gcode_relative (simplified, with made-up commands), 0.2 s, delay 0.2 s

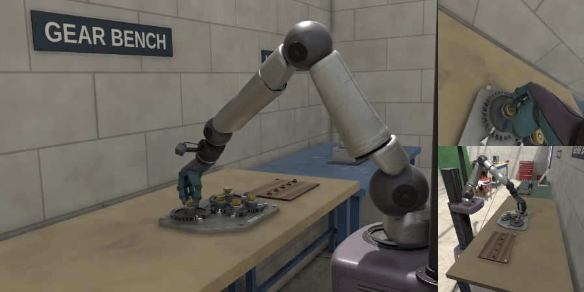R 622 18 913, 1 0 -100, 97 -24 1, 34, tips 15 25 124, 22 73 126, 4 76 126, -12 71 121, -27 72 109. Base. Camera -191 924 1241, 61 -78 -14, -79 -61 -3

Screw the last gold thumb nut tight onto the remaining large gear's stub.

G91 G1 X0.1 Y10.7 Z-0.2 A0.0 B0.0 C0.0 S30.5
M100 (index) -0.8 -1.1 -0.3
